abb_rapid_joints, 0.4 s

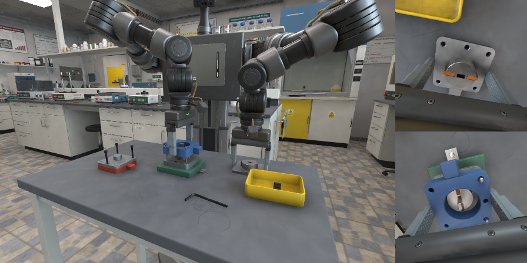R joints 103 -5 -112 106 -64 7 -60, 414 16 74, 0 0 -100, 98 -18 0, 92. L joints 96 31 -122 133 -64 -15 -4, 368 228 13, 0 0 -100, -18 -98 0, 90. Torso joints 757. Camera 987 234 267, -94 -27 -23, -27 96 0
T_ROB_R: MoveAbsJ [103.4,-5.1,-112.4,106.1,-63.7,6.6,-59.7], vmax, fine, tool0;
T_ROB_R: g_MoveTo 91.9;
T_ROB_L: MoveAbsJ [96.2,31.2,-122.4,132.6,-64.2,-15.1,-3.7], vmax, fine, tool0;
T_ROB_L: g_MoveTo 89.7;
Set_torso [757.5];

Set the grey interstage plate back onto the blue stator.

T_ROB_R: MoveAbsJ [101.2,-5.6,-113.8,105.3,-63.1,4.6,-60.3], vmax, fine, tool0;
T_ROB_R: g_MoveTo 81.6;
T_ROB_L: MoveAbsJ [96.1,31.2,-122.4,132.6,-64.2,-15.1,-3.7], vmax, fine, tool0;
T_ROB_L: g_MoveTo 79.6;
